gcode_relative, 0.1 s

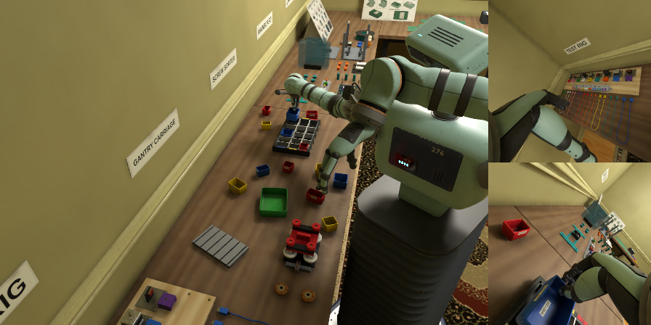R -268 -792 85, 0 0 -100, -86 -51 0, 0, tips 13 33 104, 20 44 105, 5 44 106. L 468 -9 514, 0 1 -100, -100 0 0, 81, tips 13 10 103, 18 -89 104, 3 -90 105. Base. Camera 974 327 985, -51 -63 -59, -76 65 -4

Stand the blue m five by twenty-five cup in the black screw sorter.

T1 G91 G1 X0.1 Y0.7 Z-2.7 A0.9 B-0.4 C1.0 S0.0
